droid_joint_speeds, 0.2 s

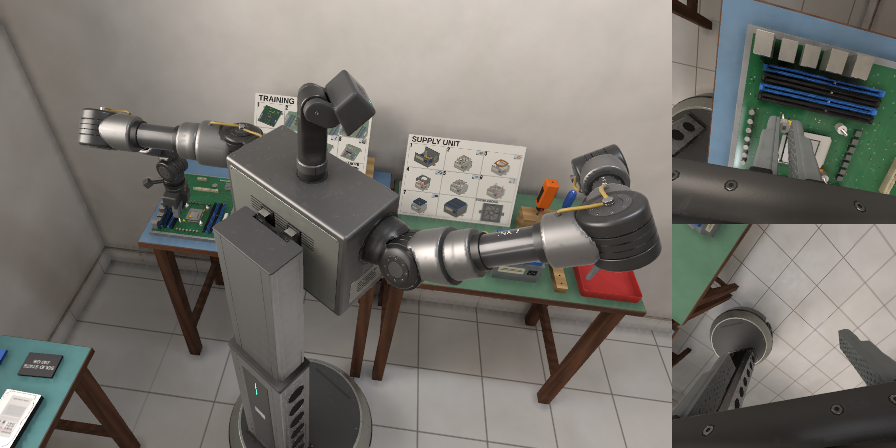R joints -15 130 15 114 -69 33 131, 400 -490 1267, 0 0 -100, 0 -100 0, 110. L joints 86 126 -131 117 -50 -22 19, 24 611 917, -7 9 -99, 82 57 -1, 11. Torso joints 877. Base. Camera -523 -547 2129, 53 44 -73, 67 -74 4

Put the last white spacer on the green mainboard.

[0.00, 0.00, 0.00, 0.01, 0.00, 0.00, 0.00, 0.00, 0.01, -0.01, -0.02, -0.01, 0.01, 0.00, 0.00, 0.93, 0.000, 0.000, 0.000, 0.00]
